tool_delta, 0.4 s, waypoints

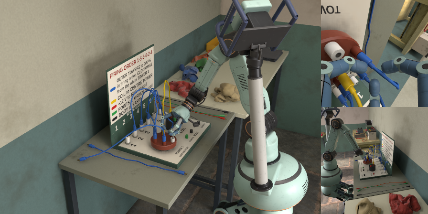R 35 915 1477, -61 60 -52, -48 -80 -36, 27, tips 0 -21 133, 18 10 132, -20 11 133. Base. Camera 1048, 0 47 89, 100 0 0

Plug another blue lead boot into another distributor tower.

R543563457501498485501t500500500i501500500m501500499 B500500500
